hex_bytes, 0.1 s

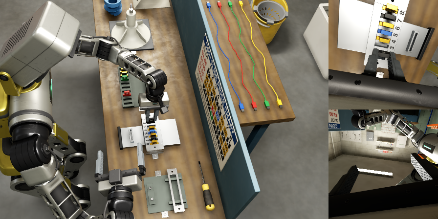R -53 972 454, -7 7 99, -94 33 -9, 110. L 46 1258 741, -4 98 -19, -98 -8 -18, 21. Base. Camera 2166, 7 85 53, 100 -8 0

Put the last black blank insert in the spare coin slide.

800800800800800800000811806810800800800FF6800800800
